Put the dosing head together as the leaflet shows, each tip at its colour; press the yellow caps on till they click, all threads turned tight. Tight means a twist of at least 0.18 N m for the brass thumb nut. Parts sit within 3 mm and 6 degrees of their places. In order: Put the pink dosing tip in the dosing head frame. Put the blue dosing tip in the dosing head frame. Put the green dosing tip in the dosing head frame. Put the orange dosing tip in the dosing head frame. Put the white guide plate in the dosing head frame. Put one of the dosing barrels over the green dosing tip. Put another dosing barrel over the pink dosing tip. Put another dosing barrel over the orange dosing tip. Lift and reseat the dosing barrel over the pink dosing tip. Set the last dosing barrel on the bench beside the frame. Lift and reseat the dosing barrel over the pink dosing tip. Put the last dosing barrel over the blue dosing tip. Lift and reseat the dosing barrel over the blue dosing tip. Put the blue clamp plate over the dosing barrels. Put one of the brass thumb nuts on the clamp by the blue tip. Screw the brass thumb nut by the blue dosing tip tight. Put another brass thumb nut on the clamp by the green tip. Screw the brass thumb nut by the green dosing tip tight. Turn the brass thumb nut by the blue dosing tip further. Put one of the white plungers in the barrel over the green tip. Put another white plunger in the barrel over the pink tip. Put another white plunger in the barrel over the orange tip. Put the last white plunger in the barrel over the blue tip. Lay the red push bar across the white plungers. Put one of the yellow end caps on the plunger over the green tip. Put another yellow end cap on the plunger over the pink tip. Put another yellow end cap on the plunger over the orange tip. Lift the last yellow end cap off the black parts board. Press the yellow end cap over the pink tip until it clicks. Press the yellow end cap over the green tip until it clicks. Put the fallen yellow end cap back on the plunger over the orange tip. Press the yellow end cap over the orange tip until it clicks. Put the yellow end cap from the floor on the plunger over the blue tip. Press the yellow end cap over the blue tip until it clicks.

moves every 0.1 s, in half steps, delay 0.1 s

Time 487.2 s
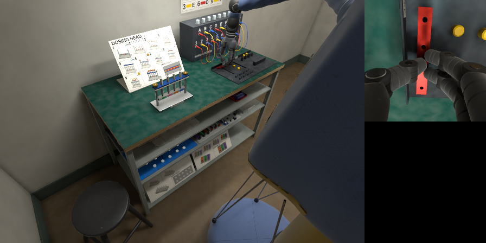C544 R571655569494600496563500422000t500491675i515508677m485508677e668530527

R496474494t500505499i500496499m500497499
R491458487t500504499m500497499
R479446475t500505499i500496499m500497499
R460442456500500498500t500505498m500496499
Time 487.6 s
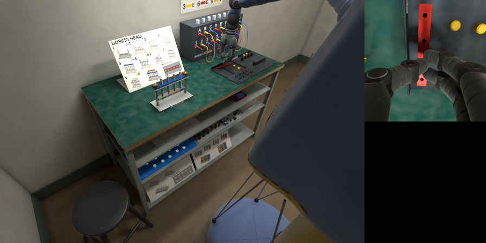C544 R569648566494600496563501422000t500493675i515506677m485507677e668527526

R441446441t500506497i500495498m500495498e464474504
R436452432e454476505
R434456430500500498500t500500501i500499500m500500501e452478505
R434460430t500500501m500500501e448482505
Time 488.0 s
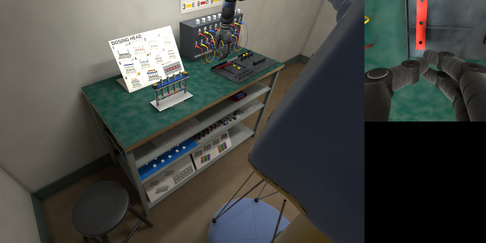C544 R555637553495600497563500422000t500494675i515506677m485506677e660521527

R434462430500502498500e450480503
R432464428
R432464428500500498500
R432464428e432460496
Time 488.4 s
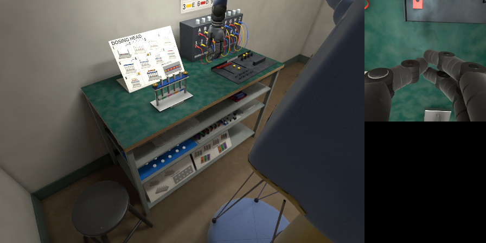C544 R540629537496600497562500422000t500493676i515507678m485507678e647516528

R430466426e428446490
R430466426502500500500e428460490
R432470426
R432470428500500498500
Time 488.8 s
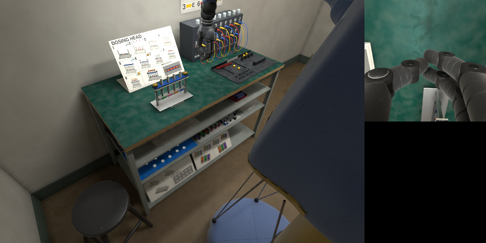C544 R524623521497600499562501422000t500493676i515507678m485507678e631507526

R432472428e424484490
R430472424e419458478
R430472424500500500500e419452472
R430472426502500500500e421468474
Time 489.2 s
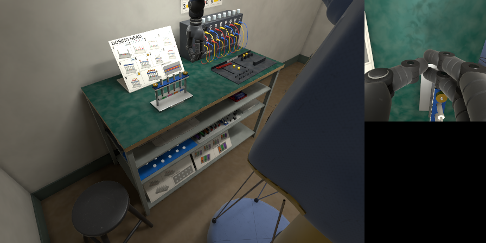C544 R509617505498600499562500422000t500493676i515507678m485507678e613498521

R430474426e421484476
R430476428500500500500e421490476
R430478426500500498500e419492474
R430478426e420494470
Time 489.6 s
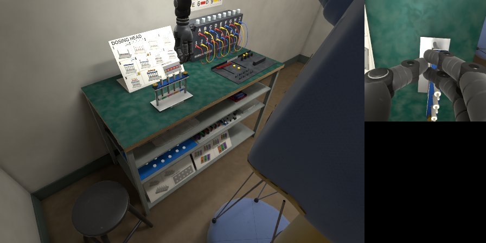C544 R493612490499600499562500422000t500493676i515507678m485507678e595494514

R430482426e422496468
R434486430e426498468
R445492441
R464504458502500500500
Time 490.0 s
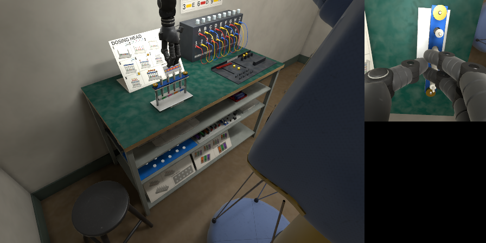C544 R479610475500600500562500422000t500493676i515507678m485507678e578492507

R481508477
R491504489
hold
hold
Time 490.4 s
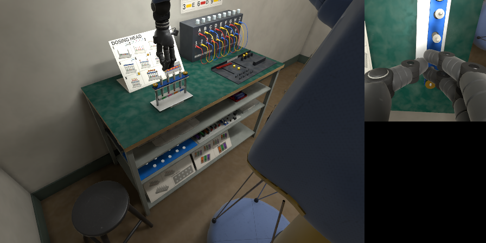C544 R476611472500600500562500422000t500493676i515507678m485507678e575493505

hold
R512490507t500500499i500499500
R525486521t500497500i500502500m500502500
R544490540t500492500i500507500m500506500
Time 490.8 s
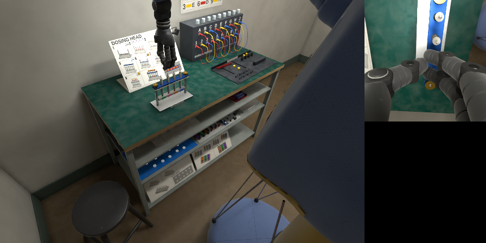C544 R478610475500600501562500422000t500492676i515507678m485507678e578492507

R559498557498500502500t500490501i500509500m500509500
R567506566i500508500m500508500e578506534
R568510568
R568510568
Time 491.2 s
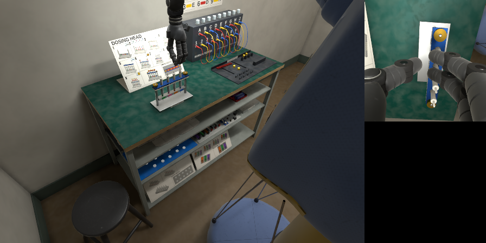C544 R493611489499600499562500422010t500483677i515516678m485516678e595493514

R570512568500500500500
R572514570e581518528
R572516570498500500500e581518524
R570516568e577518520
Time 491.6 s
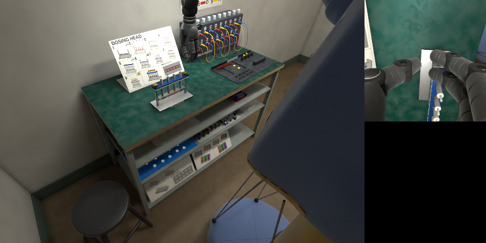C544 R508615506498600498562500422011t500482677i515516678m485517678e614497520

R570518568500500500500e575520518
R568516568500500502500e577522516
R568518568e575524514
R570520570e569526512
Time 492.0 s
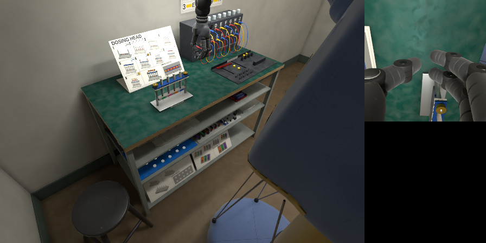C544 R524620522497600497562500422012t500482677i515516678m485517678e631501524

R568520568500500500500e566522508
R568522568e564522505
R569522566500500500500e560526505
R568524568e558528505
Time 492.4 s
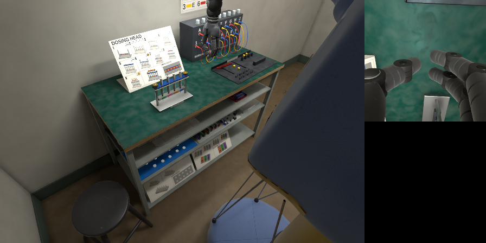C544 R540625538496600496562500422012t500482677i515516678m485517678e646506525

R568526568500500502500e556526503
R567526566e552524501
R568528568e546526501
R569532566500500500500e542528500
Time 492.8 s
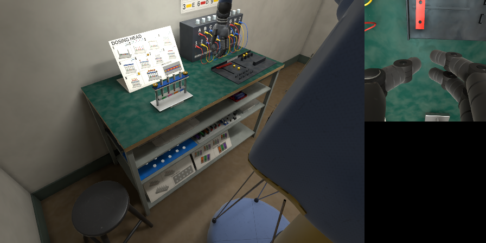C544 R555632553495600496562500422012t500482677i515516678m485517678e658511525

R565534564e540546504
R559538559e538558506
R551542551502500500500e528544504
R532538530e512526503
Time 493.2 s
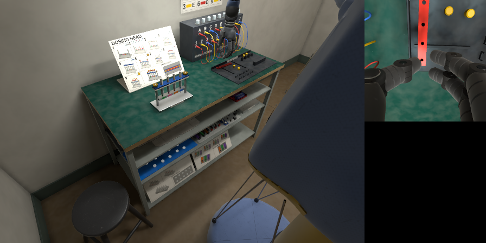C544 R569641567495600495563499422012t500482677i515516678m485517678e666520526

R515532511
R502514500
R498502498
hold
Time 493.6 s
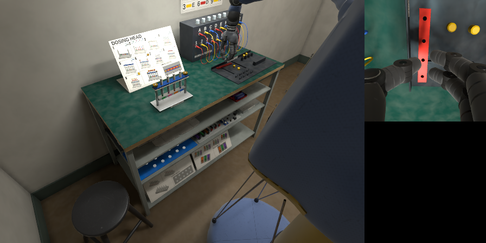C544 R571646569495600496563500422012t500482677i515516678m485517678e667522526

hold
R504516496500498502500
R504534494e504532504
R504538494e502542506
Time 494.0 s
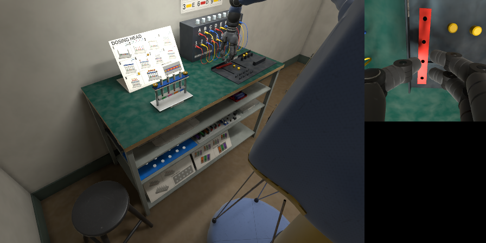C544 R571650569494600495563500423012t500482677i515516678m485517678e667525526

R500532496e498536506
R500520496e496520504
R500510496e492514504
hold
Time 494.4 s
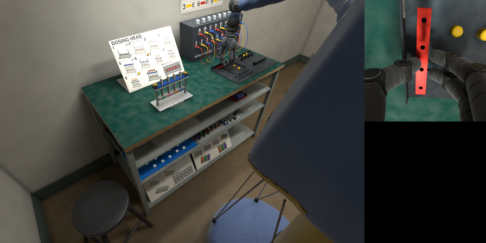C544 R571656569494600495563500423012t500482677i515516678m485517678e667529527

hold
hold
Rt500506500i500495500m500495500
hold
Rt500506500m500495500
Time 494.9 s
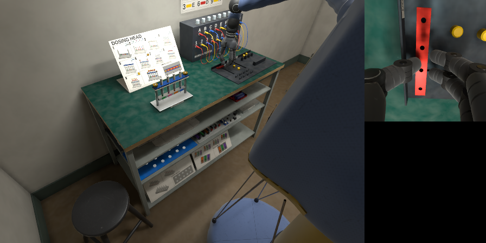C544 R571656569494600495563500423007t500485677i515514678m485515678e667530527

Rt500501500i500495500m500495500
Ri500495500m500495500
Ri500495500m500495500
Rt500505498i500499499m500498499
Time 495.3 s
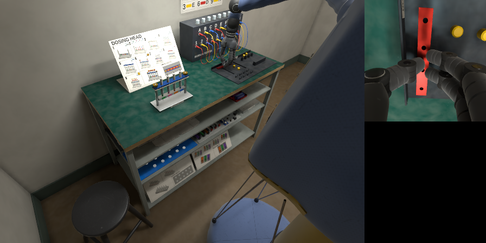C544 R571656569494600495563500423000t500488677i515509678m485509678e667530527

Rt500509497i500497498m500497498
Rt500512495i500495497m500494497
R500494498
R500486498i500493497
R494472492
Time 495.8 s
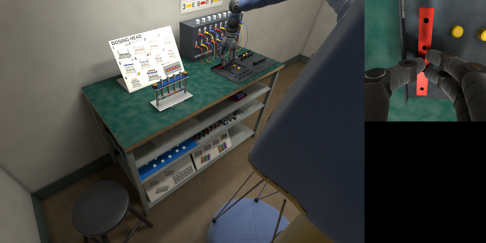C544 R571656569494600495563500423000t500489677i515510678m485510678e668529527

R485458481
R470450464500500498500
R451450447
R437454434e464478504
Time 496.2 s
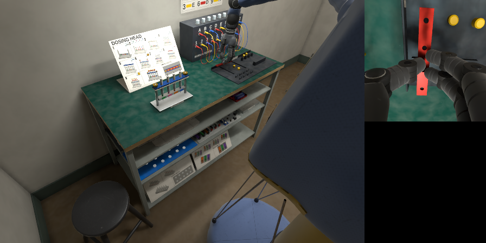C544 R566647563495600496563500422000t500489677i515510678m485510678e665526527

R434456430502500498500e456474504
R434458428e450480505
R432458426e448484505
R434462428500500498500e444484505
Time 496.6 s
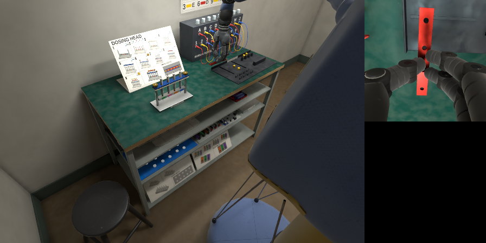C544 R552638548496600497563500422000t500489677i515510678m485510678e656520528

R432462426e440482503
R432462426e438480501
R432462428500500498500e436478499
R430462426e428464494
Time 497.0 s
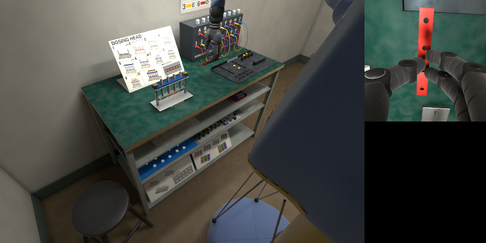C544 R536630532497600498563500422000t500489677i515510678m485510678e642514528

R430464426e427452488
R432464428500502498500e425458486
R432466426e427474488
R432468426500500500500e427484488
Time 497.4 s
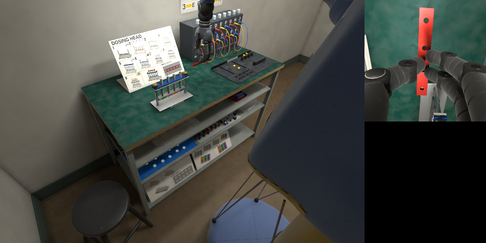C544 R521623517498600498562500422000t500489677i515510678m485510678e624505524

R432468426502500500500e425482484
R430468426e419462474
R430468426500500498500e418450465
R430468426e420462466
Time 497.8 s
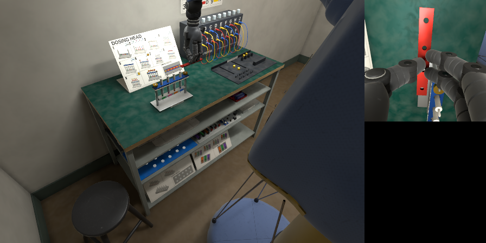C544 R505616501499600499562500422000t500489677i515510678m485510678e606496518

R432472426e424480470
R434474428502500500500
R436480432
R447490443
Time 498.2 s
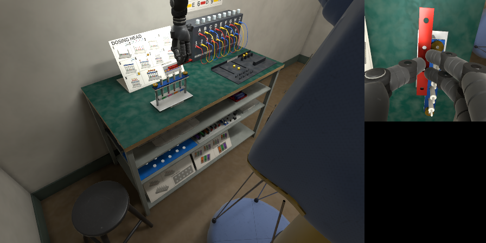C544 R490611485500600500562500422000t500489677i515510678m485510678e589491511

R466502460
R483506479
hold
hold
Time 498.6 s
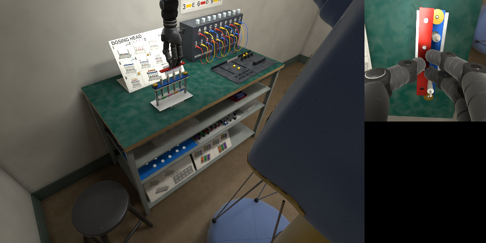C544 R483611478500600500562500422000t500489677i515510678m485510678e583492509

hold
R500498496
hold
hold
R500500496
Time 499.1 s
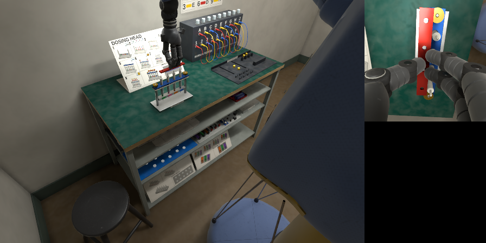C544 R483611478500600500562500422000t500489677i515510678m485510678e583493509

hold
hold
hold
R495496480500502500500
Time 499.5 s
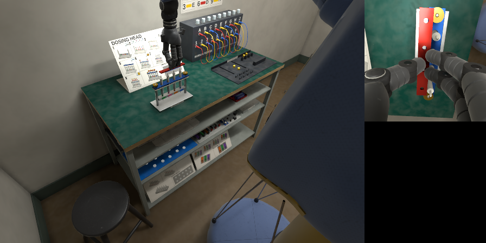C544 R483612478500600500562500422000t500489677i515510678m485510678e583493509

R492498464
R492498462
R492498466e481498489
R495498480
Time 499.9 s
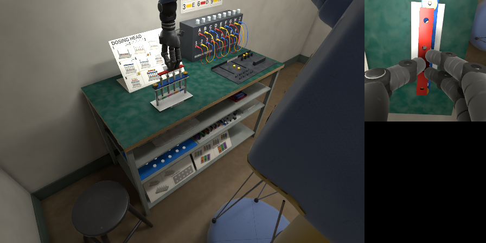C544 R482612470500600500562500421000t500489677i515510678m485510678e579492507

hold
R500500498498500500500
R500502498
R500502496
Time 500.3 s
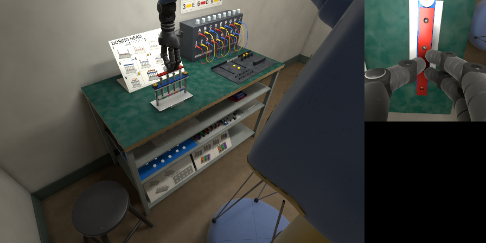C544 R481613470500600499562499421000t500489677i515510678m485510678e579493507

R500502496
R500504496
R500506498
hold
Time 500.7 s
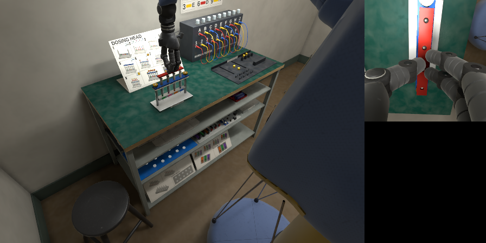C544 R481614470500600499562499421000t500489677i515510678m485510678e578494508

hold
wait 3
R500500496
R500504496
R500506496
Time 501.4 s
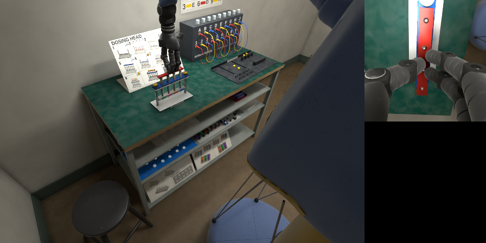C544 R481615470500600499562499421000t500489677i515510678m485510678e578494508

R500504498
R500504498
hold
R500502496
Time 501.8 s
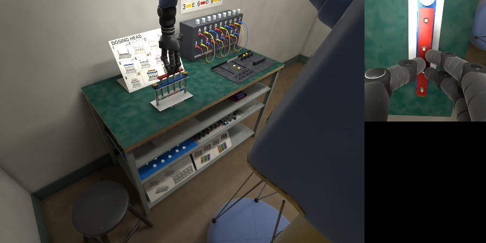C544 R481616470500600499562499421000t500489677i515510678m485510678e578495508

hold
R500500496
R500498498
hold
hold
